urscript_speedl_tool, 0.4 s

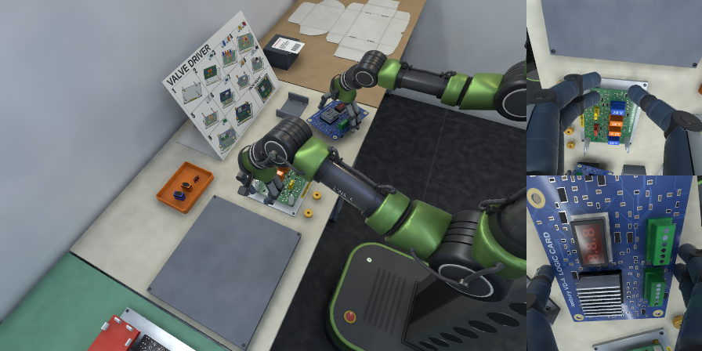R 218 751 779, 0 100 1, 68 0 -73, 126, tips 0 -75 144, 12 74 145, -12 72 146. L -37 654 417, 1 100 0, -89 1 47, 29, tips 0 23 146, 12 -23 147, -12 -23 147. Base. Camera 766, -4 81 58, 100 5 0

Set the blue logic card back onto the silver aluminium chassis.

speedl(in_tool([0.000, 0.000, 0.000, 0.00, 0.00, 0.00]), a=5) # right
rq_move(34) # right
set_thumb([0.000, 0.100, 0.010]) # right
set_index([0.000, -0.075, 0.012]) # right
set_middle([0.000, -0.076, 0.010]) # right
speedl(in_tool([0.000, 0.000, 0.000, 0.00, 0.00, 0.00]), a=5) # left
rq_move(197) # left
set_thumb([0.000, 0.000, 0.000]) # left
set_index([0.000, 0.000, 0.000]) # left
set_middle([0.000, 0.000, 0.000]) # left
set_base([0.000, 0.000, 0.000])
